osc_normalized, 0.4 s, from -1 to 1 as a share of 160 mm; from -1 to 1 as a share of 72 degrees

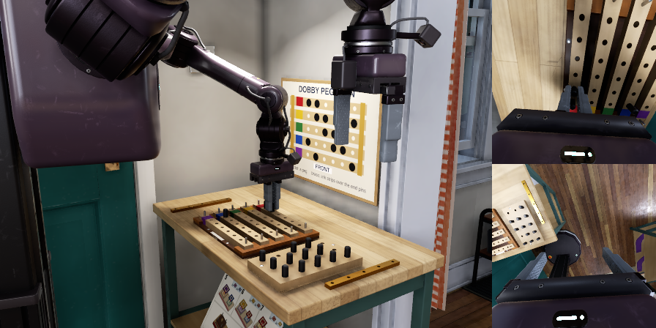R 400 -193 1131, 0 0 -100, 0 -100 0, 110. L 462 341 861, 0 0 -100, -97 -25 0, 12. Base. Camera 69 -727 1252, 28 93 -24, 96 -29 -1

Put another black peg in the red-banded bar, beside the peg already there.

[0.000, 0.000, 0.000, 0.000, 0.000, 0.000, -1.00, 0.001, 0.002, -0.003, 0.000, 0.000, 0.000, 0.59, 0.000, 0.000, 0.000]
